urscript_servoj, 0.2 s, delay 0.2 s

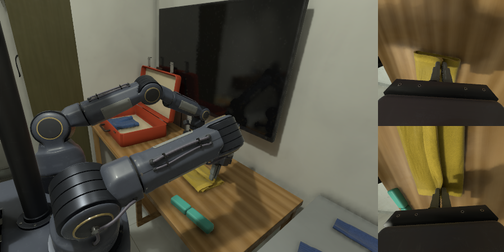R joints 2 77 34 52 -48 84 -49, 572 -64 39, -27 0 -96, 96 -11 -26, 4. L joints -16 76 -32 46 13 79 84, 599 142 39, -27 0 -96, 96 -12 -27, 5. Torso joints 494. Base. Camera 14 -563 581, 58 71 -39, 79 -61 6
servoj([0.0325, 1.3367, 0.5969, 0.9010, -0.8411, 1.4673, -0.8623]) # right
rq_move(246) # right
servoj([-0.2792, 1.3237, -0.5646, 0.7990, 0.2233, 1.3847, 1.4631]) # left
rq_move(243) # left
set_torso([0.494])
set_base([0.000, 0.000, 0.0000])

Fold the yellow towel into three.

servoj([0.0252, 1.3623, 0.5915, 0.8589, -0.8405, 1.4819, -0.8801]) # right
rq_move(255) # right
servoj([-0.2637, 1.3528, -0.5622, 0.7490, 0.2243, 1.4068, 1.4677]) # left
rq_move(239) # left
